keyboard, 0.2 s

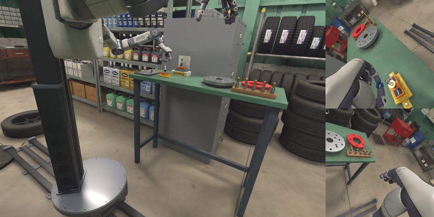R 181 -85 674, 0 100 0, 98 0 22, 96, tips 15 -12 123, 21 106 124, 4 106 125, -13 107 122, -28 104 102. L 25 144 1282, 0 100 0, -84 0 54, 4, tips 18 -33 106, 19 -59 108, 6 -45 63, -10 -43 56, -22 -42 51. Base. Camera 1129, 2 38 93, 100 -5 0

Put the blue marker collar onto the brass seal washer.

L> d3 f7 s8 x4
